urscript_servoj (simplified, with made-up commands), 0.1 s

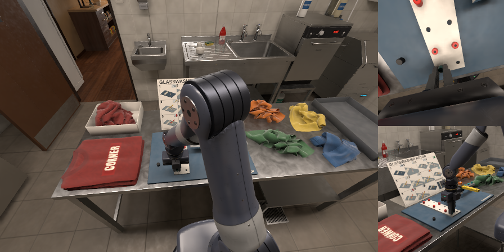R joints -26 36 105 0 39 26, 403 166 41, 0 0 -100, 0 -100 0, 13. Torso joints 527. Base. Head -6 45. Camera 22 146 705, 70 -7 -71, -10 -100 0
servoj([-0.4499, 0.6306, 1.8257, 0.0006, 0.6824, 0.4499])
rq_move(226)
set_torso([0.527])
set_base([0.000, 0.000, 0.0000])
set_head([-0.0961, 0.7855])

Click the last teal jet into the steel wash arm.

servoj([-0.4101, 0.5961, 1.7902, 0.0008, 0.7529, 0.4100])
rq_move(255)
set_base([0.000, 0.000, 0.0002])
